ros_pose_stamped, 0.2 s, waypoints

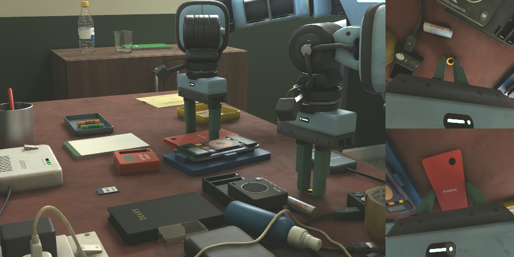R 537 -113 15, 0 0 -100, 18 -98 0, 76. L 505 226 15, 0 0 -100, 23 -97 0, 19. Camera 954 828 300, -37 -89 -26, -92 39 0
right_pose: {position: {x: 0.5373, y: -0.1132, z: 0.0149}, orientation: {x: -0.996, y: -0.090, z: 0.002, w: 0.000}}
right_gripper: {position: 0.0757}
left_pose: {position: {x: 0.5046, y: 0.2264, z: 0.0154}, orientation: {x: -0.993, y: -0.114, z: -0.002, w: 0.002}}
left_gripper: {position: 0.0194}

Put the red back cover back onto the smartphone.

right_pose: {position: {x: 0.5376, y: -0.1132, z: 0.0149}, orientation: {x: -0.996, y: -0.090, z: 0.002, w: 0.000}}
right_gripper: {position: 0.0650}
left_pose: {position: {x: 0.5045, y: 0.2272, z: 0.0134}, orientation: {x: -0.993, y: -0.115, z: -0.001, w: 0.003}}
left_gripper: {position: 0.0139}
